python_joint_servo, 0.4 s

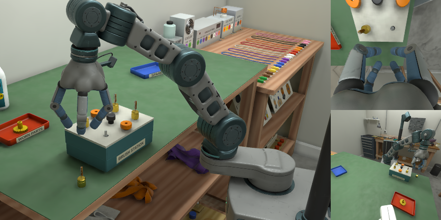R joints -6 -37 28 39 -3 109 -70, 538 302 1205, 7 4 -100, -43 90 1, 40, tips 0 -29 158, 30 0 157, 0 30 157, -29 0 157. Torso joints 592. Base. Camera 150 1064 1653, 21 -87 -44, -97 -26 5
arm.servo_j([-0.102, -0.637, 0.482, 0.683, -0.047, 1.897, -1.229])
arm.gripper.move(0.040)
arm.move_thumb(0.000, -0.029, 0.158)
arm.move_index(0.030, 0.000, 0.157)
arm.move_middle(0.000, 0.030, 0.157)
arm.move_ring(-0.029, 0.000, 0.157)
torso.move(0.592)
base.move(0.000, 0.000, 0.000)

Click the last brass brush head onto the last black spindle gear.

arm.servo_j([-0.100, -0.754, 0.587, 0.755, 0.013, 1.799, -1.169])
arm.move_thumb(0.000, -0.030, 0.158)
arm.move_index(0.029, 0.000, 0.158)
arm.move_ring(-0.030, 0.000, 0.158)
